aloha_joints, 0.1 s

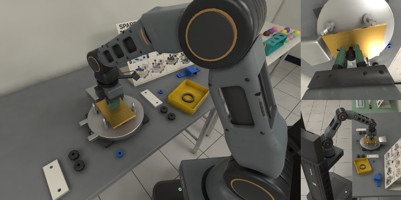R joints 42 26 99 0 54 -75, 409 -314 92, 1 0 -100, -55 84 -1, 23. Torso joints 456. Base. Camera 311 108 529, -8 -70 -71, -100 9 2
[0.734, 0.461, 1.721, 0.005, 0.951, -1.315, 0.25, 0.456, 0.000, 0.000, 0.000]

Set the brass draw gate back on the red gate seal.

[0.734, 0.462, 1.719, 0.006, 0.954, -1.316, 0.00, 0.456, 0.000, 0.000, 0.000]
